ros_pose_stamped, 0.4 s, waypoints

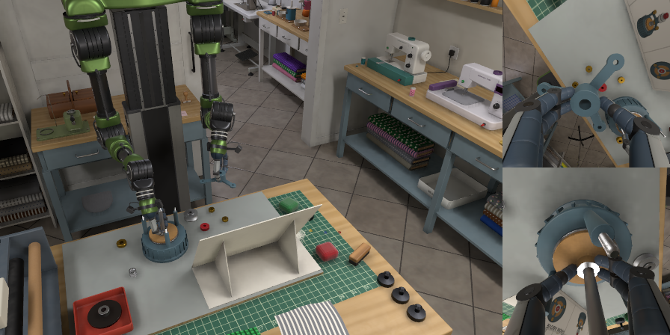R 513 -145 944, 3 26 -97, -92 39 7, 25, tips 0 -20 144, 12 20 146, -12 23 147. L 464 110 1083, -3 2 -100, 82 -58 -3, 34, tips 0 26 145, 12 -25 147, -12 -25 147. Base. Camera 1696 -336 1971, -76 35 -55, 42 91 0
right_pose: {position: {x: 0.5128, y: -0.1453, z: 0.9441}, orientation: {x: -0.545, y: 0.828, z: 0.099, w: 0.083}}
right_gripper: {position: 0.0249}
right_thumb: {thumb_x: 0.0000, thumb_y: -0.0204, thumb_z: 0.1443}
right_index: {index_x: 0.0115, index_y: 0.0202, index_z: 0.1457}
right_middle: {middle_x: -0.0115, middle_y: 0.0229, middle_z: 0.1467}
left_pose: {position: {x: 0.4645, y: 0.1102, z: 1.0834}, orientation: {x: -0.888, y: -0.460, z: 0.010, w: 0.014}}
left_gripper: {position: 0.0336}
left_thumb: {thumb_x: 0.0000, thumb_y: 0.0257, thumb_z: 0.1449}
left_index: {index_x: 0.0115, index_y: -0.0246, index_z: 0.1466}
left_middle: {middle_x: -0.0115, middle_y: -0.0253, middle_z: 0.1467}
base: {forward: 0.0000, left: 0.0000, turn_left: 0.000}

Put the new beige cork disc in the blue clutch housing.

right_pose: {position: {x: 0.5126, y: -0.1448, z: 0.9442}, orientation: {x: -0.548, y: 0.827, z: 0.100, w: 0.083}}
right_gripper: {position: 0.0369}
right_thumb: {thumb_x: 0.0000, thumb_y: -0.0279, thumb_z: 0.1447}
right_index: {index_x: 0.0115, index_y: 0.0269, index_z: 0.1463}
right_middle: {middle_x: -0.0115, middle_y: 0.0292, middle_z: 0.1468}
left_pose: {position: {x: 0.4641, y: 0.1097, z: 1.0831}, orientation: {x: -0.890, y: -0.455, z: 0.009, w: 0.015}}
left_gripper: {position: 0.0181}
left_thumb: {thumb_x: 0.0000, thumb_y: 0.0122, thumb_z: 0.1409}
left_index: {index_x: 0.0115, index_y: -0.0146, index_z: 0.1436}
left_middle: {middle_x: -0.0115, middle_y: -0.0125, middle_z: 0.1428}
base: {forward: 0.0000, left: -0.0002, turn_left: 0.000}
